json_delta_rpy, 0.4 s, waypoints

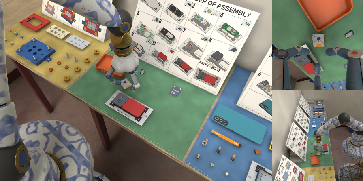R 478 65 40, -3 -10 -99, 66 -74 6, 47, tips 0 -32 133, 27 16 133, -28 16 133. Base. Camera 141 -272 647, 44 39 -81, 65 -76 -1

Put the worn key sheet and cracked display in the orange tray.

{"arm": {"position": {"x": 8.1, "y": 11.5, "z": -11.5}, "rotation": {"roll": -0.7, "pitch": 0.6, "yaw": 4.8}, "grip": 0.34, "thumb": {"thumb_x": 0.0, "thumb_y": 0.1, "thumb_z": 0.0}, "index": {"index_x": -0.1, "index_y": 0.1, "index_z": -0.1}, "middle": {"middle_x": 0.1, "middle_y": 0.1, "middle_z": -0.1}}, "base": {"forward": 0.2, "left": -0.1, "turn_left": 0.0}}
